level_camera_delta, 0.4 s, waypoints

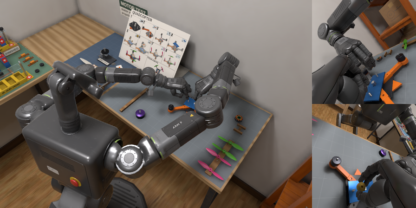R 227 854 756, -1 100 0, -92 -1 -39, 17, tips 15 30 125, 23 63 126, 7 61 125, -10 40 64, -21 39 58. L 151 860 782, 57 82 -10, -81 58 13, 0, tips 21 -44 80, 18 -48 124, 6 -43 74, -10 -40 66, -22 -38 60. Base. Camera 935, 0 76 65, 100 0 0

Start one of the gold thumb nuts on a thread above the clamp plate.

R502507499500500500497t500502500i500498499m500500500r500500500l500500500 L504504501499500499500t500500500i500501500m500500501r500500500l500500500 B500500500
